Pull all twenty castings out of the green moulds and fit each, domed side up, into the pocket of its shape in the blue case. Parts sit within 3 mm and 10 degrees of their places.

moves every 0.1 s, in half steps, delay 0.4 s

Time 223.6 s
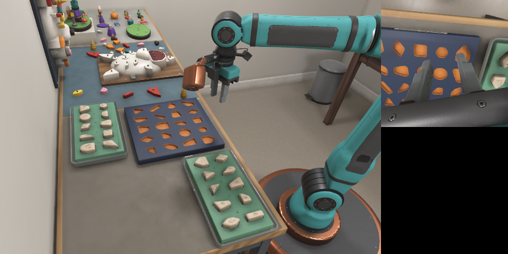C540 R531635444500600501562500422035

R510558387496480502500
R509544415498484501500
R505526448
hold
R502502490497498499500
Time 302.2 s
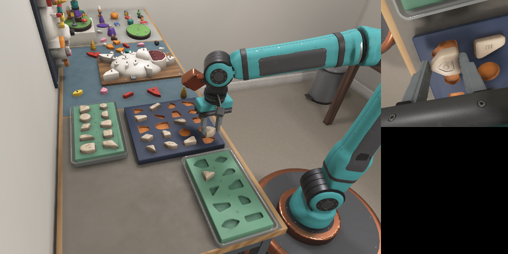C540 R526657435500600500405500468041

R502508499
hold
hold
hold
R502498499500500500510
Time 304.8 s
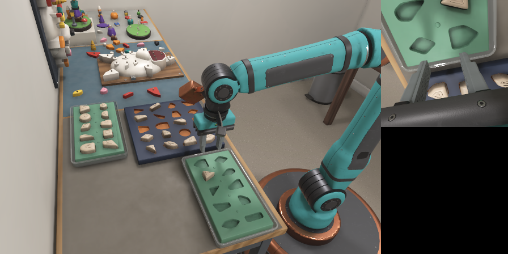C540 R524653405500600501405501468044

hold
hold
hold
hold
R503516501
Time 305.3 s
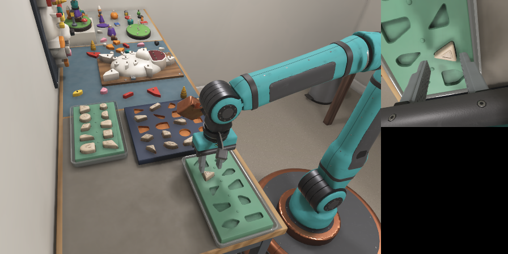C540 R523654392500600501405500468044

R503530501
R503540501
R502538499
R502526499
hold
hold
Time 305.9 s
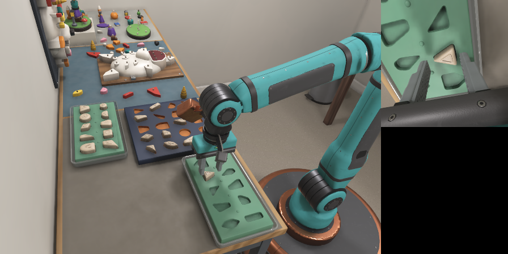C540 R523658392500600500405500468044

R503498501500500500460
R503498501500500500460
R503498501500500500462
hold
hold
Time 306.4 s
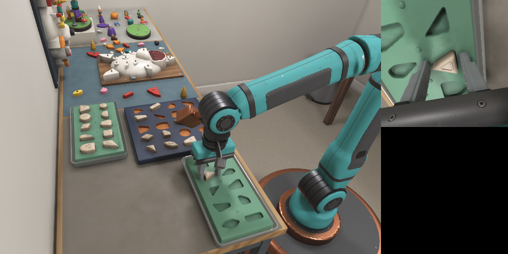C540 R523662391500600500405500468038

hold
R501490502
R501478502
R501458502
R499442503
R487438518
R471446539
R446464570
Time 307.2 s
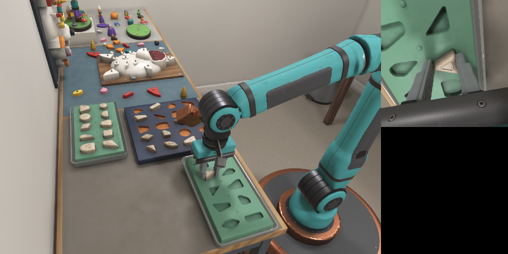C540 R523659392500600500405500468032

R424478599
R407488618
R400494631
R397496637
R395498638
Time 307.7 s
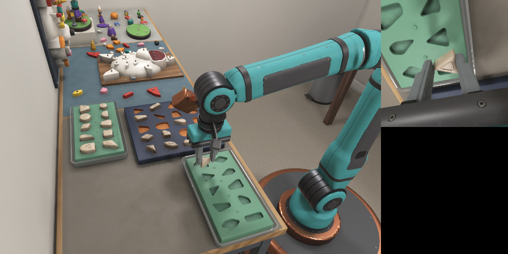C540 R516650400500600500405500468032

R394498641
R393498639
R391498640
R393498639
R393500639
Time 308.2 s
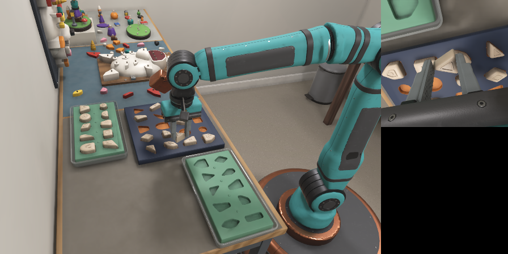C540 R496650426501600499405500468032

R395502638
R400506631
R410512619
R427516595
R444520571
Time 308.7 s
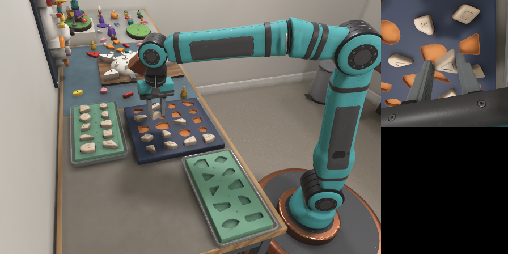C540 R475650453500600499405500468032

R467514541
hold
R496500506
hold
hold
